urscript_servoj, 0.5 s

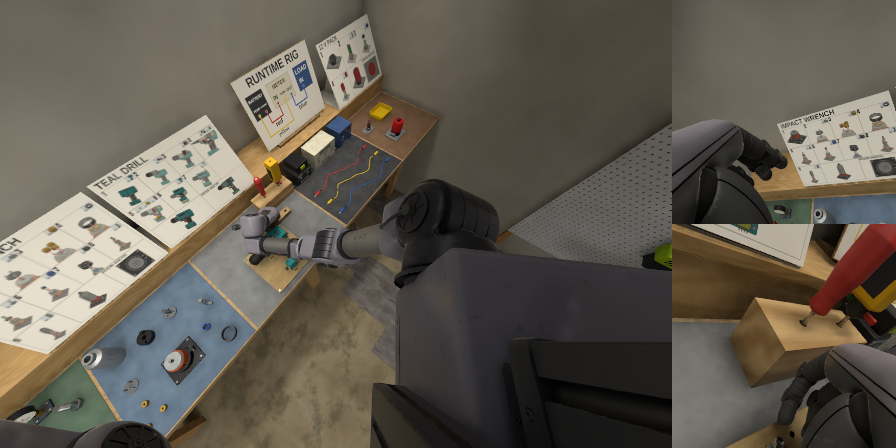R joints 24 10 44 -30 -66 94, 510 -478 858, 0 0 -100, 7 -100 0, 8, tips 15 30 108, 22 63 110, 5 44 74, -11 40 66, -27 37 59. L joints 83 -23 67 162 115 -170, 621 -50 1498, 0 0 -100, -100 0 0, 96, tips 15 12 123, 26 -105 124, 5 -106 125, -16 -106 122, -40 -102 103. Torso joints 789. Base. Head -83 62. Camera 168 -63 1723, 6 -46 -89, -99 -12 0
servoj([0.4247, 0.1749, 0.7628, -0.5300, -1.1587, 1.6431]) # right
rq_move(234) # right
set_thumb([0.015, 0.030, 0.108]) # right
set_index([0.022, 0.063, 0.110]) # right
set_middle([0.005, 0.044, 0.074]) # right
set_ring([-0.011, 0.040, 0.066]) # right
set_little([-0.027, 0.037, 0.059]) # right
servoj([1.4563, -0.4092, 1.1640, 2.8354, 1.9990, -2.9678]) # left
rq_move(0) # left
set_thumb([0.015, 0.012, 0.123]) # left
set_index([0.026, -0.105, 0.124]) # left
set_middle([0.005, -0.106, 0.125]) # left
set_ring([-0.016, -0.106, 0.122]) # left
set_little([-0.040, -0.102, 0.103]) # left
set_torso([0.789])
set_base([0.000, 0.000, 0.0000])
set_head([-1.4492, 1.0882])

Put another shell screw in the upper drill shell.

servoj([0.4247, 0.1748, 0.7638, -0.5300, -1.1591, 1.6430]) # right
rq_move(255) # right
set_thumb([0.015, 0.035, 0.108]) # right
set_index([0.021, 0.054, 0.110]) # right
set_little([-0.027, 0.038, 0.058]) # right
